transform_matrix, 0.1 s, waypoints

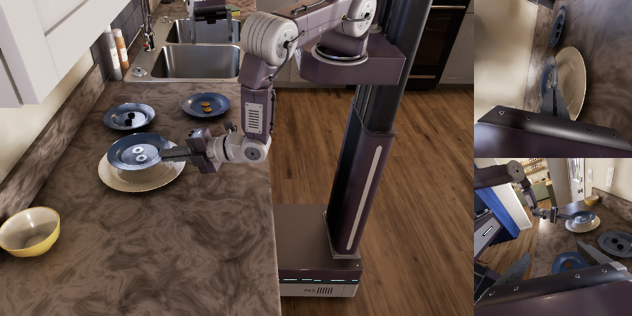R 419 -73 230, -9 88 -47, 100 7 -7, 110. L 520 347 64, 91 -25 -33, -31 9 -95, 4. Camera 317 1109 665, 1 -78 -62, -100 -2 0
right matrix: 0.032 0.995 -0.091 0.419 0.473 0.065 0.879 -0.073 0.881 -0.071 -0.468 0.230; gripper: 0.110
left matrix: -0.267 -0.314 0.911 0.520 -0.964 0.087 -0.252 0.347 0.000 -0.945 -0.326 0.064; gripper: 0.004

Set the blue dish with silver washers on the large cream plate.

right matrix: 0.031 0.995 -0.091 0.419 0.472 0.066 0.879 -0.073 0.881 -0.070 -0.468 0.230
left matrix: -0.259 -0.308 0.915 0.518 -0.966 0.082 -0.245 0.349 0.001 -0.948 -0.319 0.050; gripper: 0.000
